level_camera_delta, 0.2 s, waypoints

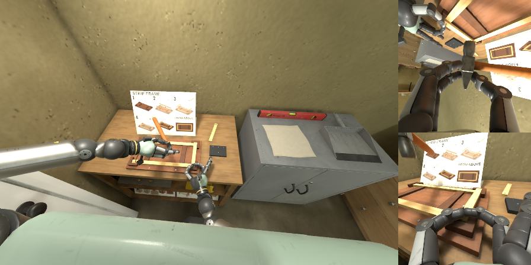R -33 716 333, -30 5 95, 95 -4 31, 0, tips 0 -8 129, 23 104 128, 0 5 130, -23 104 127. L -154 555 354, 69 58 43, -58 8 81, 13, tips 0 19 143, 23 -12 145, 0 -12 145, -23 -71 146. Base. Head 5 52. Camera 766, 0 79 62, 100 0 0

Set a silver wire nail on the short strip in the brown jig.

R500502500502500501500t500505496i500500500m500493496r500501498 L500499500500500500487t500482492i500511495m500514494r500500500 B500500500
